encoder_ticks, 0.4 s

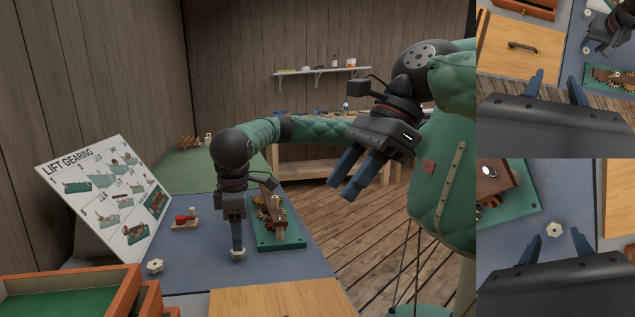R joints 97 3 -88 77 -84 94 -106, 785 243 58, 0 0 -100, 0 100 0, 58. L joints 104 76 -72 134 -97 92 59, 603 371 219, 57 3 -82, 5 -100 0, 47. Torso joints 474. Base. Camera 760 763 380, 2 -97 -25, -100 0 -7
3155,2079,1050,2923,1092,3118,847,58,3230,2911,1225,3569,944,3100,2719,47,474,0,0,2048

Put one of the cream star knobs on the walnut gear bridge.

3154,2083,1050,2928,1092,3117,848,58,3230,2908,1225,3571,943,3101,2724,47,474,0,0,2048
